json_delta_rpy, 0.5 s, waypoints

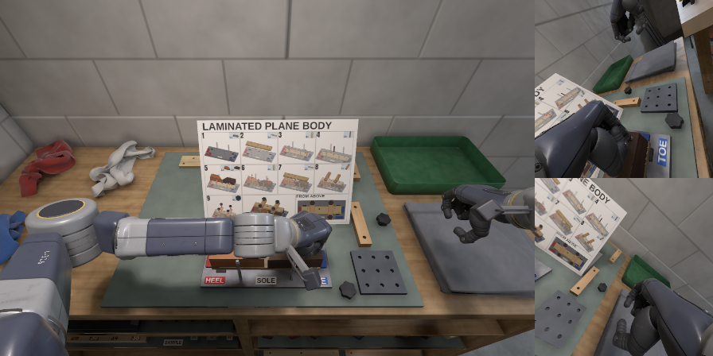R 401 -379 203, 0 0 -100, 100 0 0, 12, tips 17 28 107, 18 66 108, 6 43 74, -9 40 66, -21 39 59. L 400 -113 107, 7 -17 -98, -60 78 -18, 0, tips 21 -44 80, 17 -48 124, 6 -43 74, -10 -41 66, -22 -39 60. Base. Head 0 46. Camera 110 -1 645, 70 0 -72, 0 -100 0

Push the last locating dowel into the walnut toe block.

{"right": {"position": {"x": 1.2, "y": -0.5, "z": -0.3}, "rotation": {"roll": 0.0, "pitch": 0.1, "yaw": 0.0}, "thumb": {"thumb_x": 0.0, "thumb_y": 0.0, "thumb_z": -0.1}, "index": {"index_x": 0.4, "index_y": -0.5, "index_z": -0.1}, "middle": {"middle_x": 0.0, "middle_y": 0.7, "middle_z": -0.7}, "ring": {"ring_x": 0.0, "ring_y": 0.0, "ring_z": 0.1}, "little": {"little_x": 0.2, "little_y": 0.0, "little_z": 0.1}}, "left": {"position": {"x": 0.0, "y": -0.4, "z": -2.0}, "rotation": {"roll": 1.1, "pitch": 0.5, "yaw": 0.2}, "thumb": {"thumb_x": 0.6, "thumb_y": -0.4, "thumb_z": 0.8}, "index": {"index_x": -0.8, "index_y": -3.6, "index_z": 0.9}, "middle": {"middle_x": 0.2, "middle_y": -0.5, "middle_z": 0.2}, "ring": {"ring_x": 0.2, "ring_y": 0.2, "ring_z": 0.4}, "little": {"little_x": 0.2, "little_y": -0.1, "little_z": 0.3}}, "base": {"forward": 0.1, "left": -0.2, "turn_left": 0.0}}
